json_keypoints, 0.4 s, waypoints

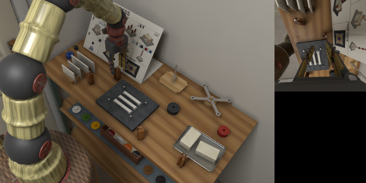R 567 186 132, 0 -1 -100, 100 -7 0, 46. Base. Camera -50 -472 1081, 47 41 -78, 68 -73 3
{"arm": {"points": [567.8, 186.8, 252.0, 534.3, 188.4, 132.1, 600.4, 183.9, 131.9]}, "base": [0.0, 0.0, 0.000]}

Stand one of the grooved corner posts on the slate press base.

{"arm": {"points": [594.4, 222.0, 256.1, 561.1, 225.0, 136.2, 627.2, 219.6, 136.0]}}
